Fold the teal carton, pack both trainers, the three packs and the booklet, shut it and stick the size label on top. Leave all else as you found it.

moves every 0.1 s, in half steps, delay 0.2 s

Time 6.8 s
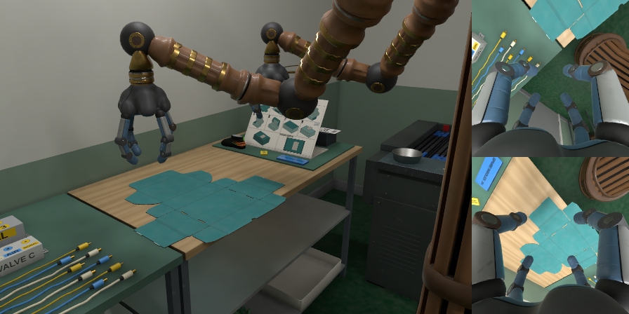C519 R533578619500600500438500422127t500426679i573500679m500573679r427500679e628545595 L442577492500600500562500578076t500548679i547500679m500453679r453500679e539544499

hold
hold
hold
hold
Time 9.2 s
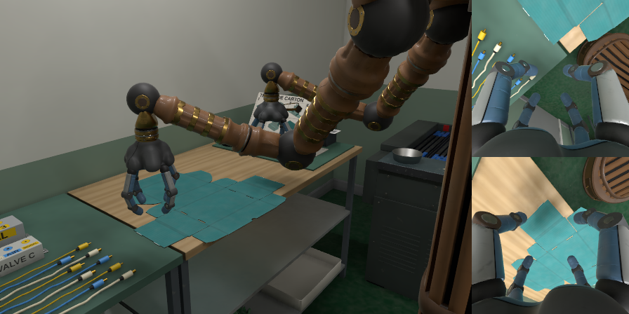C519 R533615618500600500438500422127t500426679i573500679m500573679r427500679e628579595 L442614491500600500562500578076t500548679i547500679m500453679r453500679e540579498

R499530497e494534506 L500532496e494536503
R500520496e494526506 L501522498e493528505
R502508496e494514503 L501510498
Re495502502
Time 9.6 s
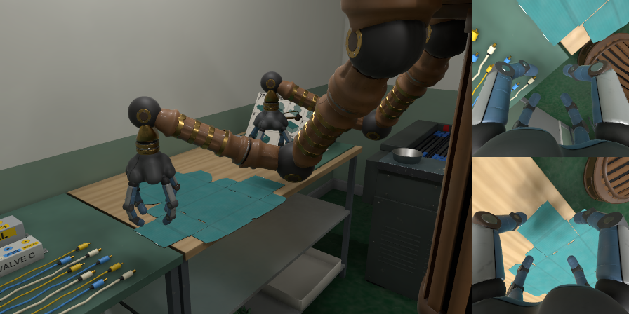C519 R533623618500600500438500422127t500426679i573500679m500573679r427500679e628588595 L442622491500600500562500578076t500548679i547500679m500453679r453500679e540588498

hold
R499500497
R499500497
hold
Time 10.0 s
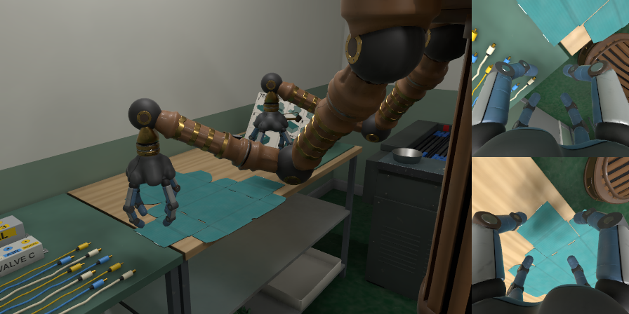C519 R533623618500600500438500422127t500426679i573500679m500573679r427500679e628590595 L442622491500600500562500578076t500548679i547500679m500453679r453500679e539590499

hold
L502498501500502500500
L503498504500504500500
L502498508500508500500
L502498513500512500500
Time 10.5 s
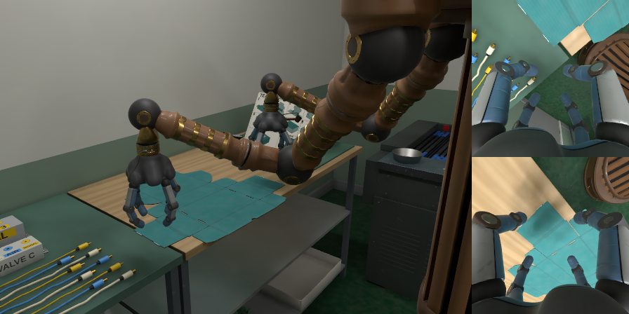C519 R533623618500600500438500422127t500426679i573500679m500573679r427500679e627590595 L442622491500600500563500578076t500548679i547500679m500453679r453500679e539590499

L504498518500514500500
L506498522500516500500e505494507
L506496526500520500500e506492510
L508496532500524500500e505494507
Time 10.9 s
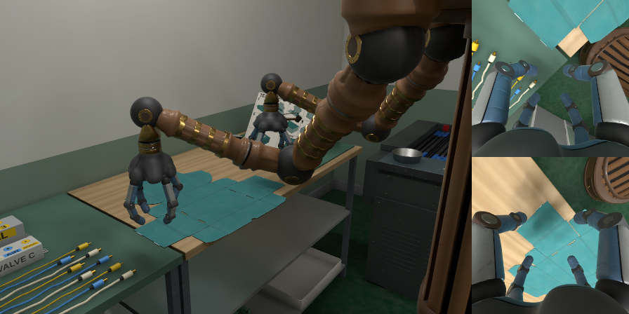C519 R533623618500600500438500422127t500426679i573500679m500573679r427500679e627590595 L443622495500600499569500572076t500548679i547500679m500453679r453500679e540590499

L509496534499526502500e508496507
L511496538499528502500e508496507
L514494542500532500500e507496508
L515494547500534500500e509494509
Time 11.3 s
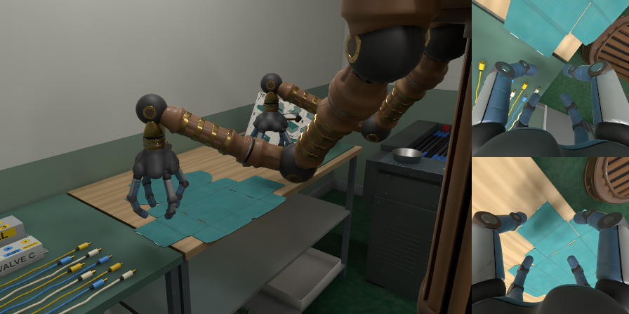C519 R533623618500600500438500422127t500426679i573500679m500573679r427500679e628590595 L445621502499600499581501559076t500548679i547500679m500453679r453500679e542589500

L518494551499538502500e511494508
L521494554497540501500e511494508
L524492556497542501500e510494510
L527492560498546499500e513494509
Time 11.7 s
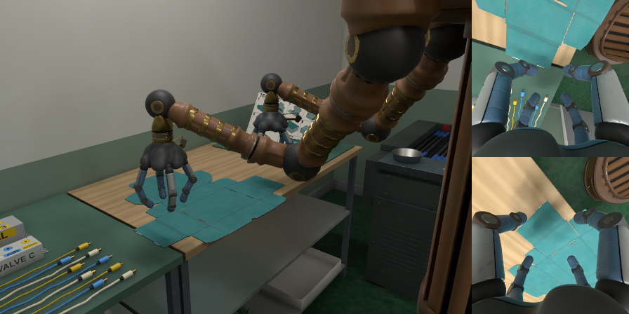C519 R533623618500600500438500422127t500426679i573500679m500573679r427500679e627590595 L448620513498600498594502535076t500548679i547500679m500453679r453500679e545588502

L529492564500548500500e515492510
L533492566497550501500e515492510
L538492568497552501500e518494510
L541490570497556501500e518494510
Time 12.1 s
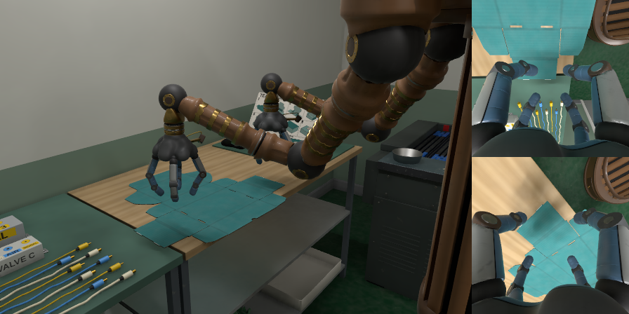C519 R533623618500600500438500422127t500426679i573500679m500573679r427500679e627590595 L454619527497600496600503501076t500548679i547500679m500453679r453500679e549588503

L544488574497558501500e518494510
L550488580497560501500e518494510
L553484583498564504500e517494507
L553480588499566506500e512496504
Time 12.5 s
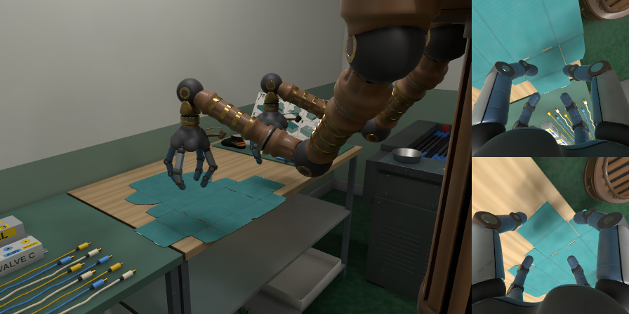C519 R533623618500600500438500422127t500426679i573500679m500573679r427500679e627590595 L463617543494600494591503459076t500548679i547500679m500453679r453500679e554587505

L544476583503558506500e499498502
L526474569508544507500e484502496
L507472554511528508500e471504491
L493472542514514508500e462508486
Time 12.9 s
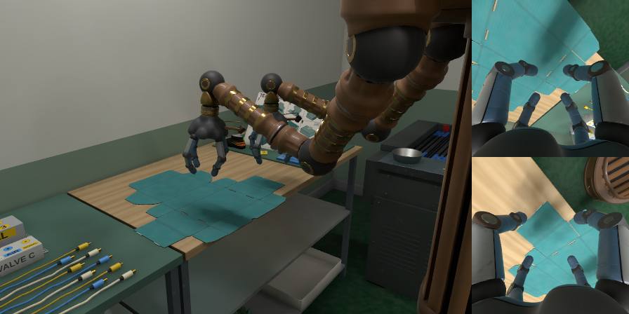C519 R533623618500600500438500422127t500426679i573500679m500573679r427500679e627590595 L474613563488599497562505421076t500548679i547500679m500453679r453500679e556586506

L487474532518506505500e455510482
L483476523520500502500e452512479
L483478518521496500500e450512475
L488482514519494499500e452514472
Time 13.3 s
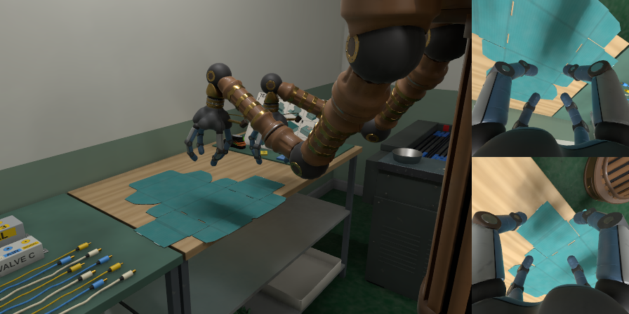C519 R533623618500600500438500422127t500426679i573500679m500573679r427500679e627590595 L473607575482598507548515414076t500548679i547500679m500453679r453500679e549588503

L493486512519496499500e454512468
L501492512517496498500e455514466
L507498508515496494500e457514465
L513504505514498492500e457514465
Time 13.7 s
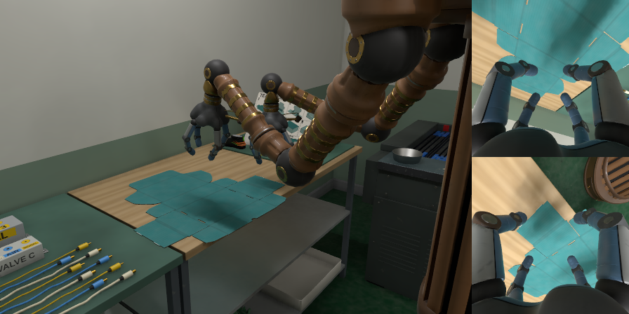C519 R533623618500600500438500422127t500426679i573500679m500573679r427500679e627590595 L471603580481596519550526417076t500548679i547500679m500453679r453500679e539591497

L520508502513500489500e461514463
L522510498511500488500e462514461
L522510496510500490500e464512462
L523510492507500490500e466510461
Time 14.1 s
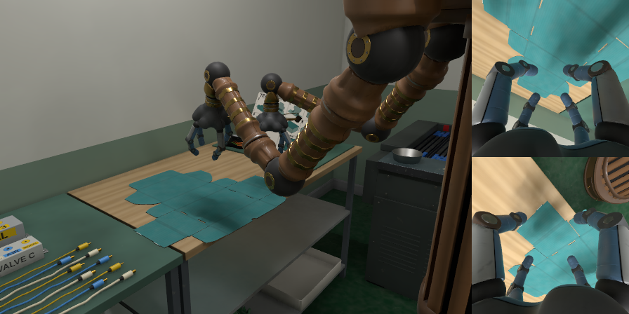C519 R533623618500600500438500422127t500426679i573500679m500573679r427500679e627590595 L475604582486595528552531420076t500548679i547500679m500453679r453500679e531595489

L519504490507500492500e465506463
L511500488507502495500e464504465
L503494486507502499500e464504467
L494488485507502504500e462500470
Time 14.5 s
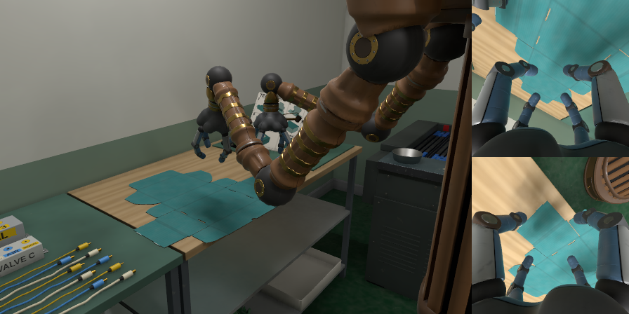C519 R533623618500600500438500422127t500426679i573500679m500573679r427500679e628590595 L480607582491594532553532422076t500548679i547500679m500453679r453500679e524597480

L488482484505504507500e462496473
L484478484505506512500e462494473
L482478483504506514500e462492470
L481480481504506514500e463492468
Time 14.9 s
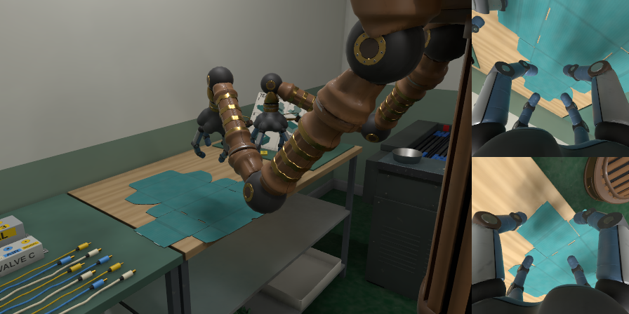C519 R533623618500600500438500422127t500426679i573500679m500573679r427500679e627590595 L480605580489592536550537422076t500548679i547500679m500453679r453500679e517598473

L482480479504506514500e464494469
L485484478501506514500e465494468
L487488477501506514500e468492467
L490492476502506513500e469494465
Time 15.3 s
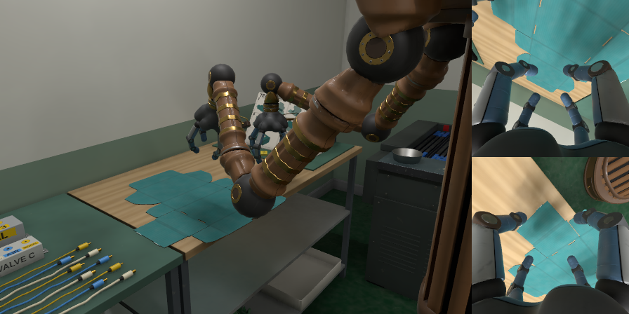C519 R533623618500600500438500422127t500426679i573500679m500573679r427500679e628590595 L475600577480590540542545421076t500548679i547500679m500453679r453500679e509597466

L491496475501508512500e472494464
L495498472499508511500e473494465
L496502473499508511500e474494463
L497506471499508511500e474494463
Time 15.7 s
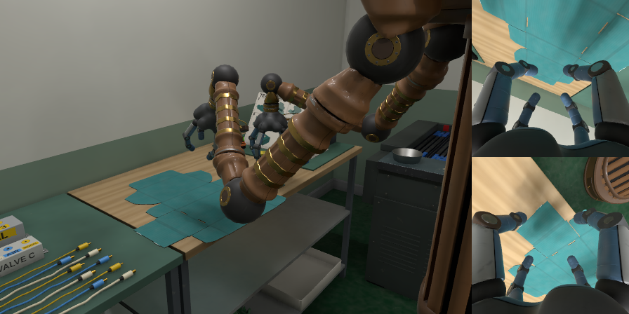C519 R533623618500600500438500422127t500426679i573500679m500573679r427500679e628590595 L472599572473587542533549419076t500548679i547500679m500453679r453500679e503597457

L500506470498506508500e477494463
L503510470496506507500e481494464
L505512471496508507500e483494464
L505514471497508505500e483496464
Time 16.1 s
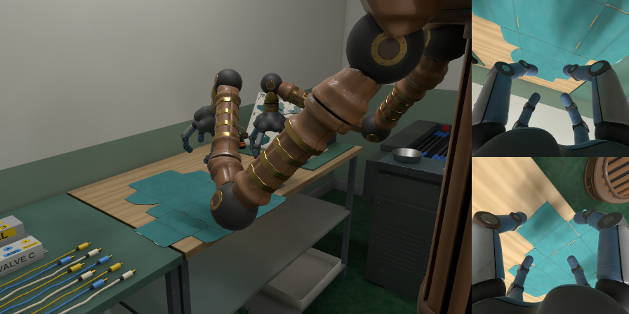C519 R533623618500600500438500422127t500426679i573500679m500573679r427500679e628590595 L472600566468585542524551417076t500548679i547500679m500453679r453500679e498596449

L507516470497506505500e485496465
L509518471497506505500e487494466
L509516471495506504500e489494467
L510518469496506503500e489496469
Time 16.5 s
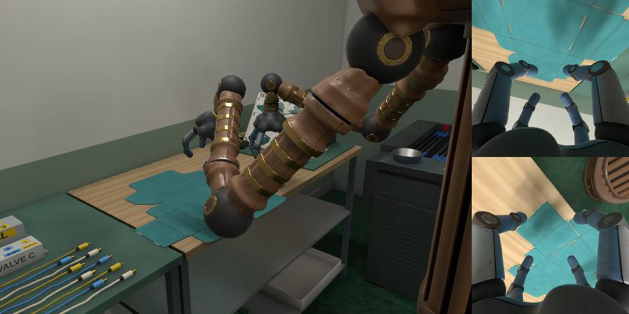C519 R533623618500600500438500422127t500426679i573500679m500573679r427500679e628590595 L473603560466584542517550415076t500548679i547500679m500453679r453500679e495596440

L512518470496506503500e490496467
L511518472495506502500e491496470
L511518472496506500500e494496474
L513518473497506501500e495496472
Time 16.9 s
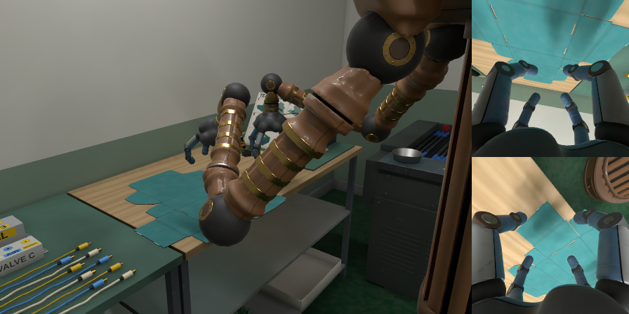C519 R533623618500600500438500422127t500426679i573500679m500573679r427500679e628590595 L475608554465584542511548413076t500548679i547500679m500453679r453500679e494595432

L512516474497504501500e495496475
L513516475496504500500e496496478
L512516477496504500500e495496479
L511514479497504501500e497498480
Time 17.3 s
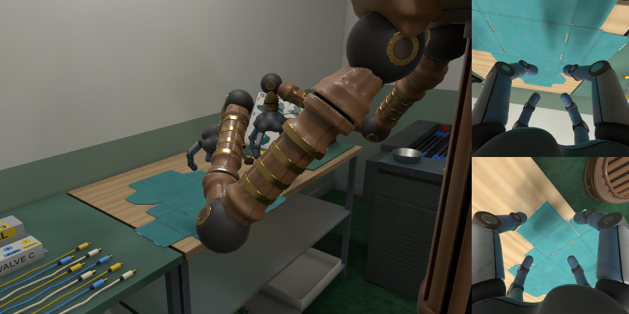C519 R533623618500600500438500422127t500426679i573500679m500573679r427500679e627590595 L478612549465584541507546412076t500548679i547500679m500453679r453500679e493595425

L511512479498504499500e498498483
L510512481498504499500e500498484
L510510482e500498487
L509510484498502499500e499498490
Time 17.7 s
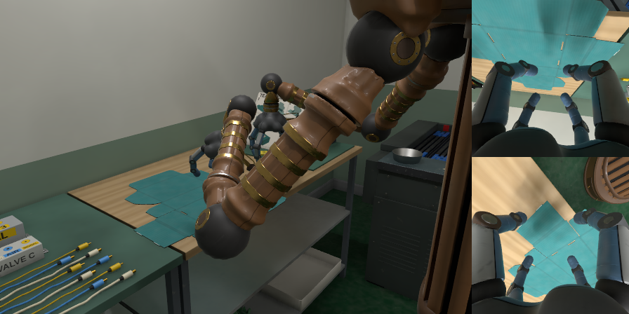C519 R533623618500600500438500422127t500426679i573500679m500573679r427500679e627590595 L480615544466585541504544411076t500548679i547500679m500453679r453500679e493595420

L509508487496502498500e497496494
L508506489e497496496
L506504489
L504502493500502500500
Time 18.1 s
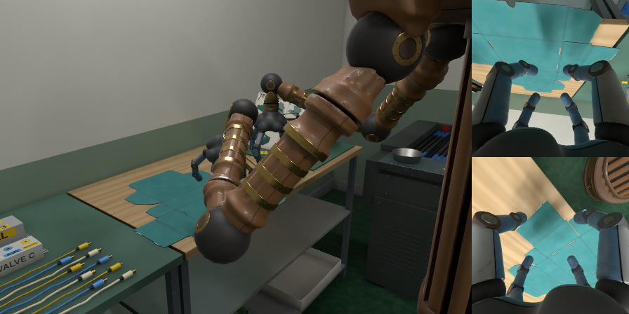C519 R533623618500600500438500422127t500426679i573500679m500573679r427500679e627590595 L482618541468586540503543410076t500548679i547500679m500453679r453500679e493595416

L505502496
hold
hold
hold
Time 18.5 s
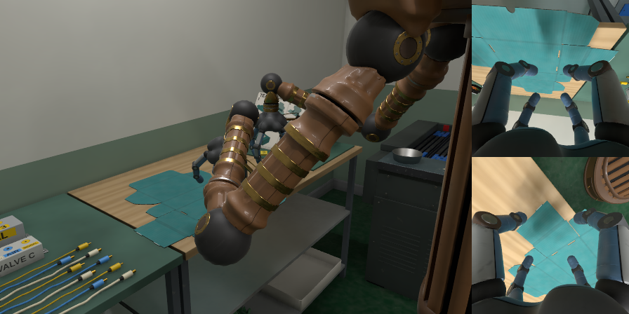C519 R533623618500600500438500422127t500426679i573500679m500573679r427500679e627590595 L483619540468586540502543410076t500548679i547500679m500453679r453500679e494595415

hold
R495500497500502500500
R484504496500504500500e484486512
R472506494498508499500e478478520
R462508491498512499500e470472522
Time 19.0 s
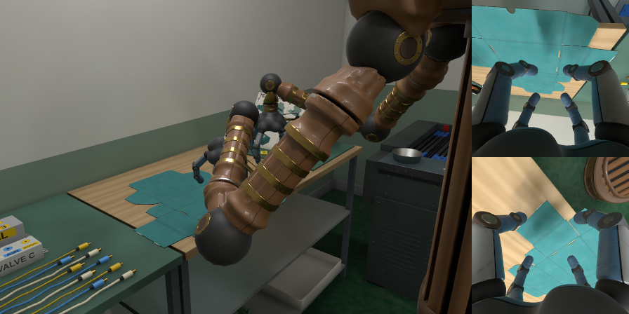C519 R532624618500600500437500422127t500426679i573500679m500573679r427500679e627590595 L483619540468586540502543410076t500548679i547500679m500453679r453500679e494595415

R451510489499514497500e462464525
R445512488499518497500e455458528
R439512487498522499500e449454527
R433510489498526499500e443450526
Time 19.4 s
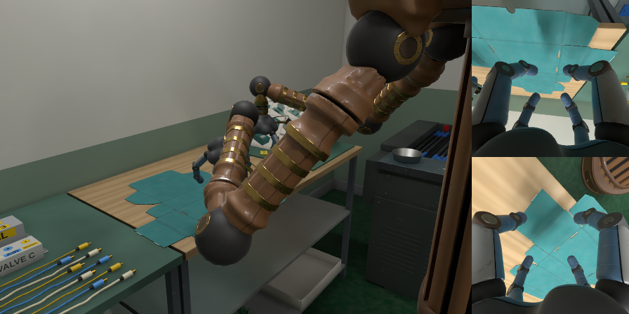C519 R522626617502600499430501429127t500426679i573500679m500573679r427500679e621584600 L483619540468586540502543410076t500548679i547500679m500453679r453500679e494595415

R431506490501528498500e437444523
R430502491503530499500e435440519
R430498491502532501500e435438515
R430494494501534503500e435440510
